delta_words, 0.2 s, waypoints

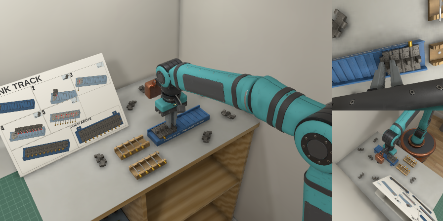R 15 777 865, 0 100 0, -81 0 -59, 12. Camera 824, 0 64 77, 100 0 0

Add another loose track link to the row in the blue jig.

R right 13 up 48 away 47 tipaway 0 open 16
